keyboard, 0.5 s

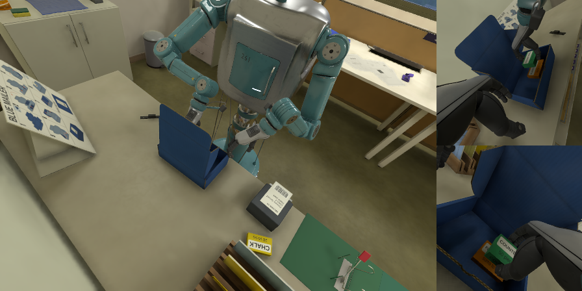R -25 640 545, 0 100 0, -59 0 -81, 46, tips 15 17 124, 22 78 125, 4 79 125. L 171 586 463, 0 100 0, 94 0 34, 60, tips 15 -9 125, 21 -84 126, 4 -84 125. Base. Camera 728, 11 77 63, 99 -15 0

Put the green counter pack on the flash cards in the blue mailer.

R> a3 f40 s5 x14
